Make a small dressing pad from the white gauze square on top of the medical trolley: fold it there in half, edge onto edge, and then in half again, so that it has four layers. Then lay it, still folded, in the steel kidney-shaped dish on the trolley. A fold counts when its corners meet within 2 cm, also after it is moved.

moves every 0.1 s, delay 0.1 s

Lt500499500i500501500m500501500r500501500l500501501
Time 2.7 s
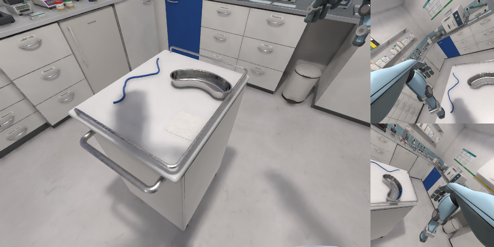C548 R582533352500600500479500598108t516523626i525655627m507655627r489656622l472656603e622531263 L468507354500600500521500402108t516477626i525345627m506345627r489344622l472344603e415493283

L502505498500502500500t500492502i500512500m500512500r500512500l500507503
L506514497500505500500t500490502l500509503
L510525496500508500500t500489500i500512500m500512500r500512500l500510501
L514534494500510500500t500489500i500512500m500512500r500512500l500511499
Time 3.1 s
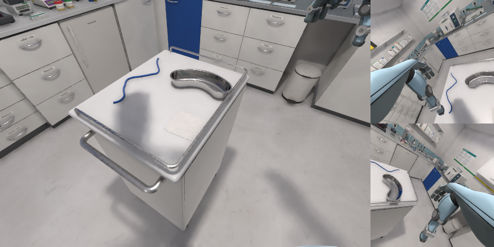C548 R582533352500600500479500598108t516523626i525655627m507655627r489656622l472656603e622531263 L470513353500600500514500401094t516468628i525357627m506357627r489356622l472354607e412496283

L517539492500512500500t500489499i500512500m500512500r500512500l500511499
L519542492500514499500t500493500i500512500m500512500r500512500l500512500
L519544492500515499500t500495499i500512500m500512500r500512500l500512500
L518544492500514500500t500496499i500510500m500510500r500510500l500506500e491522502
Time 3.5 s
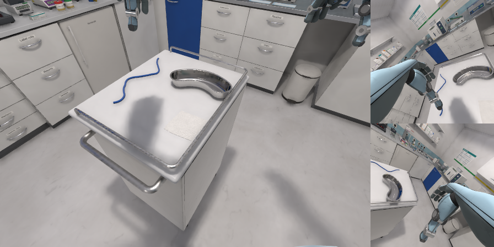C548 R582533352500600500479500598108t516523626i525655627m507655627r489656622l472656603e622531263 L478531349500600501494501400070t516459628i525372627m506372627r489371622l472369606e407507284

L519544491499514500500t500492500i500505500m500505500r500505500l500505500
L520544491499514499500t500489500i500503500m500503500r500503500l500503500
L519544492500514499500t500489500
L518544492500515500500t500499500i500503500m500502500
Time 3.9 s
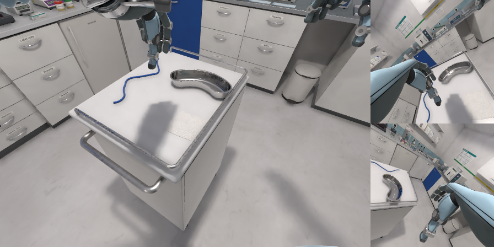C548 R582534352500600500479500598108t516523626i525655627m507655627r489656622l472656603e622531263 L487551346500600500473500404054t516448628i525378627m506378627r489377622l472375606e404518286

L518543492500515500500t500494501i500507500m500504500
L518540492500516499500t500498500i500502500m500501500
L517539492500513499500t500491500i500504500m500502500e498524501
L517539493500508500500t500499499i500496500m500498500e504522505
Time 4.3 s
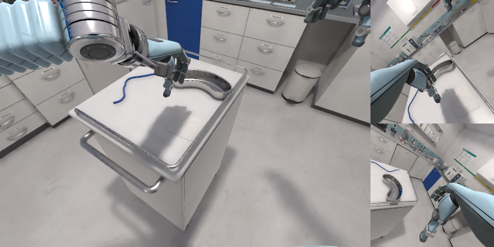C548 R582533352500600500479500598108t516523626i525655627m507655627r489656622l472656603e622531263 L495569343500600500452500412046t516444628i525382627m506380627r489378622l472375606e403530287

R500499499 L517539493500504500500i500498500m500499500
L518538492t500501499i500496500
L515533493m500499500
L511525495
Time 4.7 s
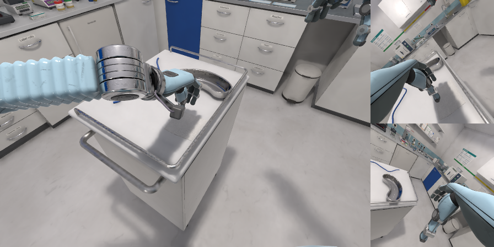C548 R582533352500600500479500598108t516523626i525655627m507655627r489656622l472656603e622531263 L502585339500600500449500414047t516443627i525379627m506379627r489378622l472375606e408541290

L506515497
Lt500501500
hold
hold
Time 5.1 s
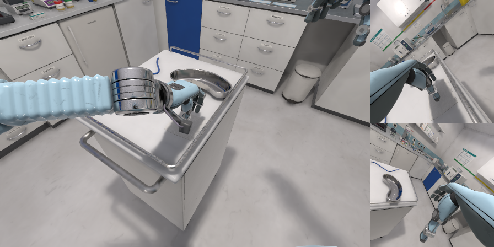C548 R582533352500600500479500598108t516523626i525655627m507655627r489656622l472656603e622531263 L504589339500600500449500414047t516442627i525379627m506379627r489378622l472375606e409544290

hold
L500500500
L501505499
L501514499
L501518499
L500517499
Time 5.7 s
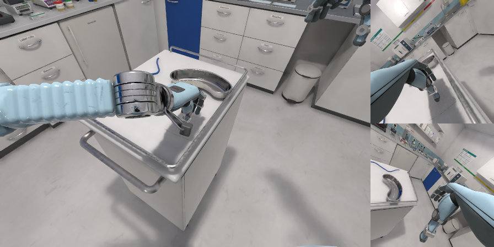C548 R582533352500600500479500598108t516523626i525655627m507655627r489656622l472656603e622531263 L504592339500600500449500414047t516443627i525379627m506379627r489378622l472375606e409547290

L500512500
L500508500
L500505499
L500503499
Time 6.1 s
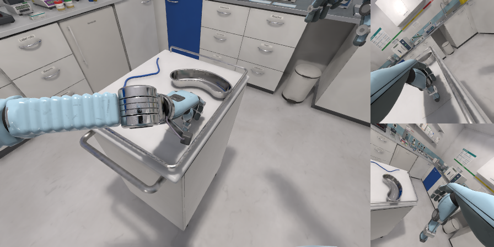C548 R582533352500600500479500598108t516523626i525655627m507655627r489656622l472656603e622531263 L504597339500600500449500414047t516443627i525379627m506379627r489378622l472375606e410550290

L500503500
L499504500
L499504500
L500504500
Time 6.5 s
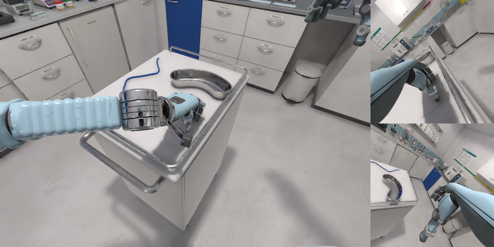C548 R582533352500600500479500598108t516523626i525655627m507655627r489656622l472656603e622531263 L504599339500600500449500414047t516443627i525379627m506379627r489378622l472375606e410552289

L500503499
hold
Lt500501500
hold
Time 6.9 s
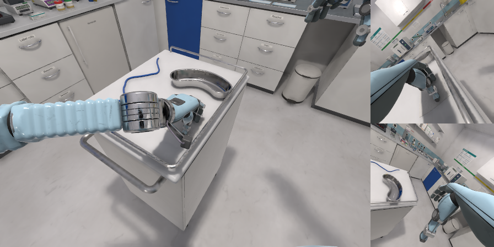C548 R582533352500600500479500598108t516523626i525655627m507655627r489656622l472656603e622531263 L504600339500600501449501414047t516443627i525379627m506379627r489378622l472375606e410552289

hold
L499503500
L499504500
Lt500501500
L499505500
hold
L499505499
Li500499501
Lt500501500
hold
Li501499501
Lt500499500i501500501m500501500r500501500l500501500
Lt500495499i500505500m500505500r500505500l500505500
hold
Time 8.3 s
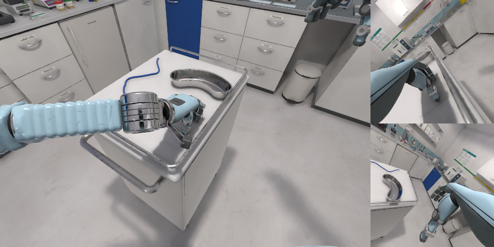C548 R582533352500600500479500598108t516523626i525655627m507655627r489656622l472656603e622531264 L504600339501600501449501414046t516442627i525380627m506380627r489379622l472377606e410552289

Lt500495499m500505500r500505500l500505500
L499504500t500495499i500505500m500505500r500505500l500505500
Lt500495499i500505500m500505500r500505500l500505500
Lt500495501i500505501m500505500r500505500l500505500
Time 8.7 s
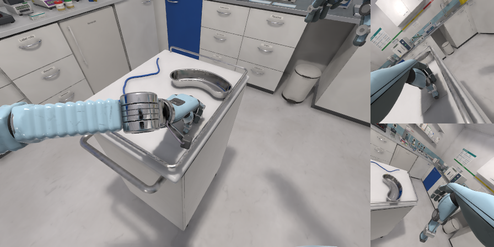C548 R582533352500600500479500598108t516523626i525655627m507655627r489656622l472656603e622531263 L504600339501600501449501414032t516434626i525385627m506386627r489386622l472383606e410552289

L499503499t500495500i500505500m500505500r500505500l500505500
Lt500495500i500505501m500505500r500505500l500505500
L499504499t500495499i500505500m500505500r500505500l500505500
Li500505501m500505500r500505500l500505500
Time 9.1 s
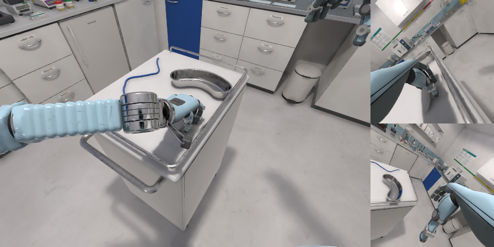C548 R582533352500600500479500598108t516523626i525655627m507655627r489656622l472656603e622531263 L504600339501600501449501414021t516429627i525390627m506392627r489392622l472389606e410552289

Li500505501m500505500r500505500l500505500
Li500505501m500505500r500505500l500505500
Li500505501m500505500r500505500l500505500
Lt500501500i500505500m500505500r500505500l500505500
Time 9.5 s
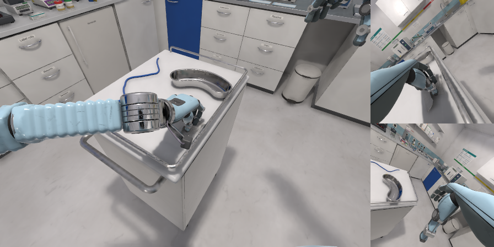C548 R582533352500600500479500598108t516523626i525655627m507655627r489656622l472656603e622531263 L504600339501600501449501414011t516425627i525396627m506398627r489398623l472396606e410552289

Lt500505501i500505500m500505500r500505500l500505500
Li500505500m500505500r500505500l500505500
Li500505500m500505500r500505500l500505500
L499503499i500505500m500505500r500505500l500505500
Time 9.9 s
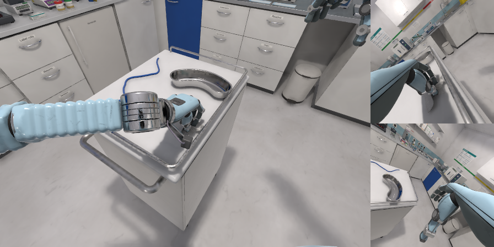C548 R582533352500600500479500598108t516523626i525655627m507655627r489656622l472656603e622531263 L504600339500600501449501414008t516428627i525402627m506404627r489404622l472402606e410552289

Li500505500m500504500r500505500l500505500
Li500505500m500504500r500504500
Li500506500m500504500
Lt500499500i499501500m500499500
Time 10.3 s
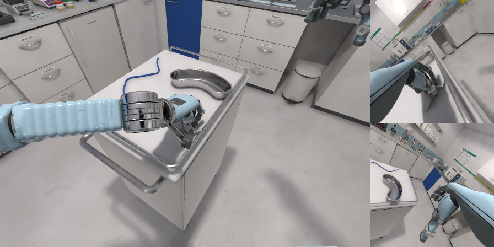C548 R582533352500600500479500598108t516523626i525655627m507655627r489656622l472656603e622531263 L504600339500600501449501414004t516429628i525408627m506409627r489409622l472407606e410552289

Lt501495497i499502499m500500499
Lt501492496i498503499m500501499
Li499504499
L499503500
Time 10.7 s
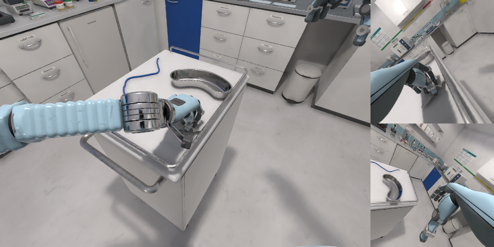C548 R582533352500600500479500598108t516523626i525655627m507655627r489656622l472656603e622531263 L504600339500600500449501414001t516426625i524409626m506409627r489410622l472407606e410552289

hold
hold
L499503499
L499504499
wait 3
Lt501496500i500502500m500501500r500499500l500499500
Lt500506504i501490502m500490502r499488502l499489502
Lt500514504i502477502m500480502r500479502l499476502
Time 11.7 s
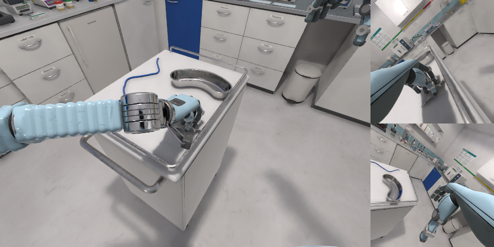C548 R582533352500600500479500598108t516523626i525655627m507655627r489656622l472656603e622531263 L504600339501600501449501414002t516426626i525408626m507407627r489407623l472404607e410553289

Lt500520502i501472502m500474501r500473501l501470500
Lt500520500i499472500m500478500
Lt501516498i498479498m500481498r500487498l502488498
L498506499t501512498i498483497m500491499r500492498
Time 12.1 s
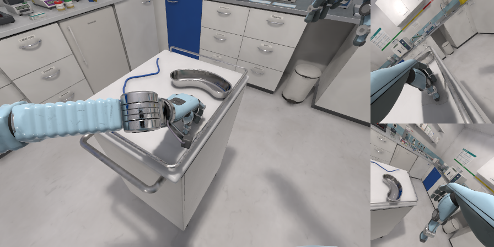C548 R582533352500600500479500598108t516523626i525655627m507655627r489656622l472656603e622531263 L504600339501600501449501414049t516444628i525377627m507379628r489380624l473375607e410552289

Ll500498499
Lt500508499i500499500
L499504499t500501500i501503502r500502500l500502500
L499503499t500496500i501506502m500501500
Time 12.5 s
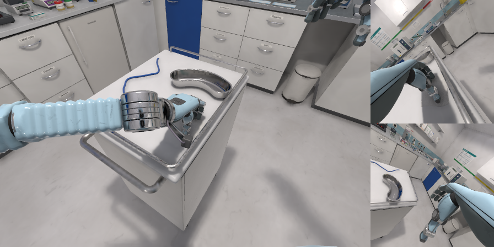C548 R582533352500600500479500598108t516523626i525655627m507655627r489656622l472656603e622531263 L504600339500600500449500414058t517446628i524369626m507375627r489376622l473373606e410552290

Lt500491500i500507501m500502500l500502500
Lt500489500i500507501m500503500
L499502499t500492500m500503500r500502500l500502500
Li500503500m500503500r500503500l500503500
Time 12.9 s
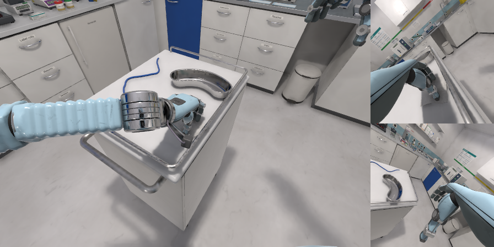C548 R582533352500600500479500598108t516523626i525655627m507655627r489656622l472656603e622531263 L504600339500600500449500414044t516437628i525376628m507378627r489378622l473375606e410552289

L499503500t500494499i500507500m500508500r500508500l500508500
Lt500496499i500506500m500507500r500508500l500508500
Lr500507500l500507500
Lt500498499i500503500m500503500r500505500l500505500
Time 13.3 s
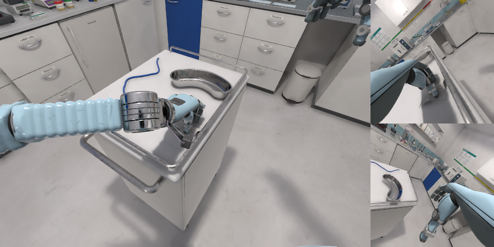C548 R582533352500600500479500598108t516523626i525655627m507655627r489656622l472656603e622531263 L504600339500600501449501414033t516433627i525382627m507385627r489387622l473384606e410552289

Lr500504500
Lm500502500l500502500
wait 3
Lt500502500i500500501m500499500r500498500l500499500
Lt500509501i500495500m500493500r500491500l500492501
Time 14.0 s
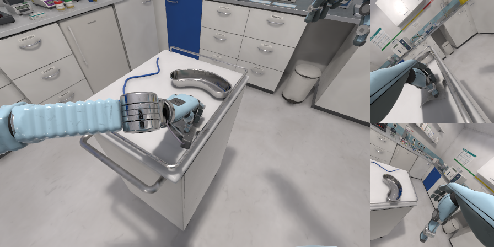C548 R582533352500600500479500598108t516523626i525655627m507655627r489656622l472656603e622531263 L504600339501600501449501414030t516432626i525383627m507387627r489390622l472387606e410553289

Lt500516502i500490501m500487501r500484500l500485500
Lt500517501i500489500m500486500r500484500
Lt500515501i500491500m500489500r500489500l500490499
Lt500510500i500494500m500493500l500494499
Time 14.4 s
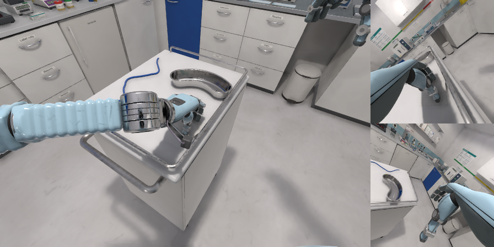C548 R582533352500600500479500598108t516523626i525655627m507655627r489656622l472656603e622531263 L504600339500600501449501414058t516448628i525373627m507373627r489373623l472372606e410552289

Lt500508500m500498500l500496500
Li500499500
Lt500499500i500502500r500504500l500504500
Lt500492500i500505500m500502500
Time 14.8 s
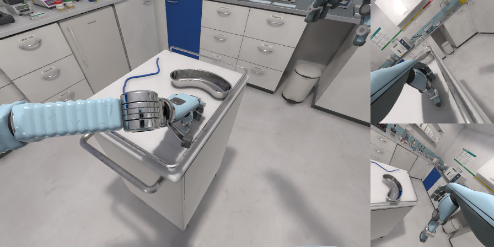C548 R582533352500600500479500598108t516523626i525655627m507655627r489656622l472656603e622531263 L504600339500600500449500414067t516454628i525370627m507371627r489372623l472369606e410552289

L496503500500499500500t500487500i500508500m500504500
L492503501500496500500t500486500i500508500m500504500
L488503503500493500500i500506500m500505500r500504500l500503500
L487503503500492500500i500504500m500505500r500506500l500506500
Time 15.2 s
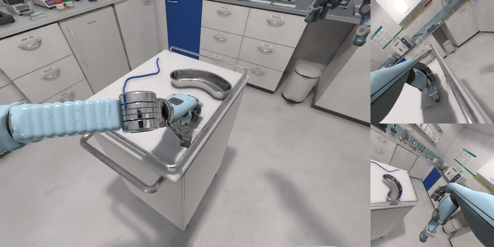C548 R582533352500600500479500598108t516523626i525655627m507655627r489656622l472656603e622531263 L502600339500600500454500411047t516441628i525379627m507375627r489376623l472373606e409553289

L486503503501492500500i500503500m500505500r500507500l500507500
L486503503501492500500r500506500l500506500
L487503503500492500500m500503500r500505500l500504500
L487503504500492501500t500501500i500501500l500503500
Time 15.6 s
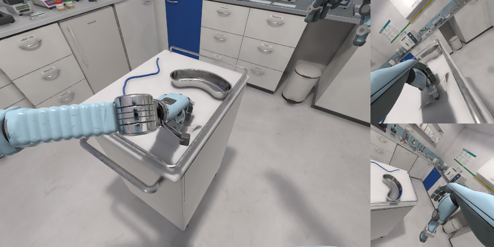C548 R582533352500600500479500598108t516523626i525655627m507655627r489656622l472656603e622531264 L496600341501600501465501406041t516438628i525381627m507380627r489384623l472381606e408554287

L486503504500492501500
L486503503500492500500r500501500l500502500
L486503503500492500500
L486503503500492501500
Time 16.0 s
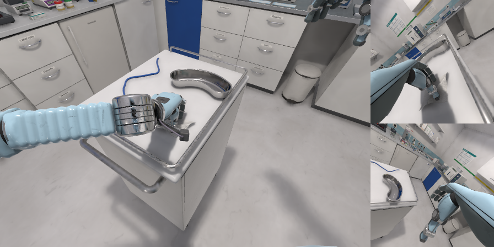C548 R582533352500600500479500598108t516523626i525655627m507655627r489656622l472656603e622531263 L491600342501600500476500403041t517439628i525382627m507381627r489386623l472383606e407555287

L487504503500492501500
L488503502500493500500
L491503502500495500500r500501500
Lt499501500
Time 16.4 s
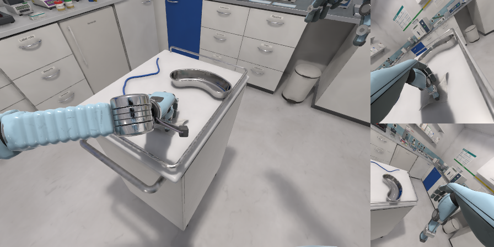C548 R582533352500600500479500598108t516523626i525655627m507655627r489656622l472656603e622531263 L487600343501600500485500401041t517439628i525382627m507381627r489386623l472384606e407556286

hold
hold
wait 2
L499492500t500501500i500499500r500499500l500499500
L499485500500498501500t500502500i500498500m500499500r500496500l500496500
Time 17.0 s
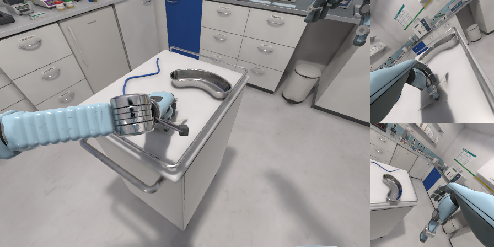C548 R582533352500600500479500598108t516523626i525655627m507655627r489656622l472656603e622531263 L487599343500600500486500401042t516440628i525382627m507381627r489386623l472384606e407555286

L499486500501493500500t500503500i500497500m500498500r500493500l500493500
L500492499501487500500m500497500r500493500l500493500
L501494499500484500500
L501494500500483500500
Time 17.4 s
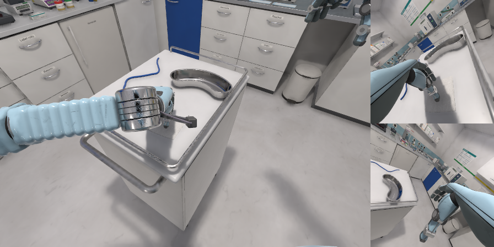C548 R582533352500600500479500598108t516523626i525655627m507655627r489656622l472656603e622531263 L487594343500600500503500400047t516443628i525379627m507379627r489379623l472376606e413555290

R499500500 L500494500500483501500
L500495500500484501500e523499513
L501496500500487500500e519498510
L500497500500490500500
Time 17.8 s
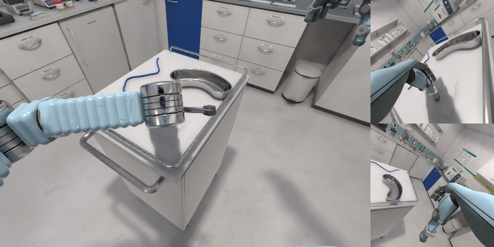C548 R582533352500600500479500598108t516523626i525655627m507655627r489656622l472656603e622531263 L487592343500600501526501403047t516443628i525379627m507379627r489379623l472376606e422555295

L500498500500494501500
R500500499
hold
hold
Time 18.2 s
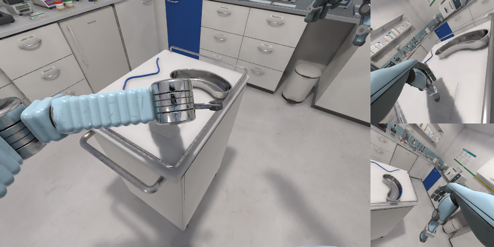C548 R582533352500600500479500598108t516523626i525655627m507655627r489656622l472656603e622531263 L487592344499600501531501405047t516443628i525379627m507379627r489379623l472376606e424555296

L500500500500496500500e503495503
L500501500500492500500e509489507
L501501500500488500500e515487509
L501501500500485500500e519486510
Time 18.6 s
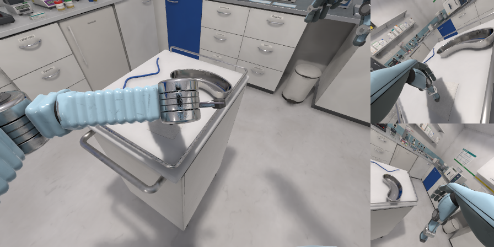C548 R582533352500600500479500598108t516523626i525655627m507655627r489656622l472656603e622531263 L487592344499600501541501409047t516443628i525379627m507379627r489379623l472376606e428552299

L501501501500484499500e520481510
L501501501500484500500e520475510
L500500501500484500500e523470510
L501501500499484500500e523473508
